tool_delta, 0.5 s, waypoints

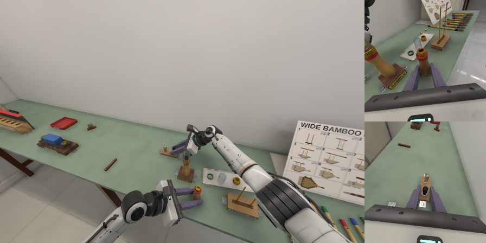R -47 533 447, -71 67 21, 29 0 96, 30. L 61 549 217, 77 56 31, 37 0 -93, 34. Base. Camera 574, 0 60 80, 100 0 0

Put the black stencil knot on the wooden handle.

R500500500500500500494 L498500501500500500490 B500500500
